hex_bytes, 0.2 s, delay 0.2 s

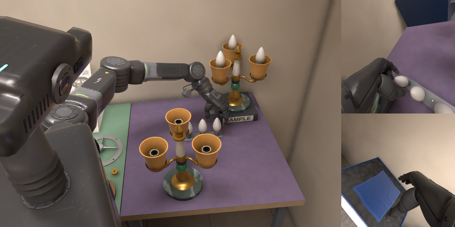R 308 301 -104, 0 100 0, 93 0 37, 96, tips 15 -12 123, 21 106 124, 4 106 125, -13 107 122, -28 104 102. L 126 735 851, 0 100 0, -88 0 48, 30, tips 15 -16 124, 15 -77 125, 6 -44 74, -10 -40 66, -21 -39 60. Base. Camera 811, -5 62 78, 100 8 0

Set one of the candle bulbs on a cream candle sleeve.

800800800800800800000800800800800800800800800800800800800800800800800800800800800800B618017DB8008028207FF800800800800800800800800800800800800
